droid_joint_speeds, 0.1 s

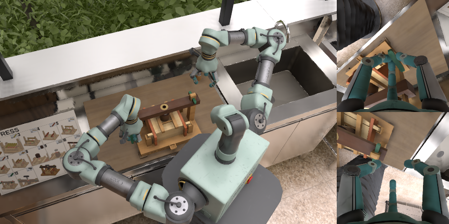R joints 131 70 -104 127 -109 127 -42, 331 -338 308, 0 0 -100, -57 -82 0, 59, tips 0 -38 146, 32 18 146, -33 19 146. L joints 93 20 -88 110 -126 115 104, 433 40 175, 2 3 -100, 61 79 4, 9, tips 0 16 146, 7 -7 144, -8 -7 144. Torso joints 399. Base. Camera -120 463 1352, 36 -44 -82, -77 -64 0

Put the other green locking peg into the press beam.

[0.00, -0.01, 0.00, 0.00, 0.00, 0.00, 0.01, 0.58, 0.000, 0.000, 0.000, 0.000, 0.000, 0.000, 0.000, 0.000, 0.000, 0.25, -0.34, 0.07, -0.17, 0.06, 0.27, 0.30, 1.00, 0.000, 0.000, 0.000, 0.000, 0.000, 0.000, 0.000, 0.000, 0.000, 0.000, 0.000, 0.000, 0.00]
